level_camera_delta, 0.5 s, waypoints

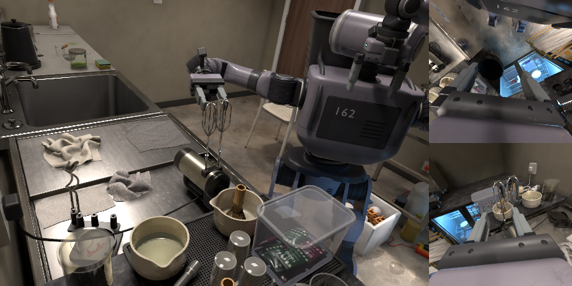R 36 327 786, 27 21 -94, -96 1 -28, 50. L 439 236 774, 0 100 0, 98 0 -20, 94. Camera 597, 6 49 87, 99 -11 0

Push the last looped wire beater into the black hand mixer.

R500500500501499500500 L500500500
